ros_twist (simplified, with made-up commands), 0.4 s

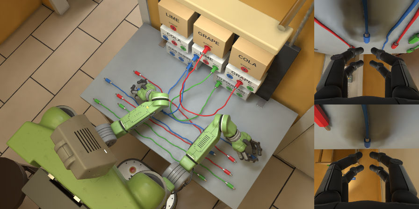R 520 -434 62, 3 -77 -63, 100 3 0, 15, tips 19 -17 145, 18 15 145, -18 14 145, -18 -15 145. L 480 238 62, 16 76 -63, -98 21 1, 16, tips 18 17 145, 18 -15 145, -18 -15 145, -18 16 145. Base. Camera 75 -365 1571, 24 28 -93, 60 -79 -9

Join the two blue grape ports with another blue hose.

right_twist: {linear: {x: -0.002, y: 0.001, z: -0.076}, angular: {x: -0.19, y: -0.01, z: -0.01}}
right_gripper: {position: 0.022}
right_thumb: {thumb_x: 0.000, thumb_y: -0.010, thumb_z: 0.004}
right_index: {index_x: 0.000, index_y: 0.014, index_z: 0.006}
right_middle: {middle_x: 0.000, middle_y: 0.015, middle_z: 0.006}
right_ring: {ring_x: 0.000, ring_y: -0.013, ring_z: 0.006}
left_twist: {linear: {x: -0.001, y: -0.005, z: -0.075}, angular: {x: 0.17, y: -0.04, z: -0.01}}
left_gripper: {position: 0.022}
left_thumb: {thumb_x: 0.000, thumb_y: 0.009, thumb_z: 0.003}
left_index: {index_x: 0.000, index_y: -0.016, index_z: 0.006}
left_middle: {middle_x: 0.000, middle_y: -0.013, middle_z: 0.006}
left_ring: {ring_x: 0.000, ring_y: 0.013, ring_z: 0.006}
cmd_vel: {linear: {x: 0.000, y: 0.000}, angular: {z: 0.000}}
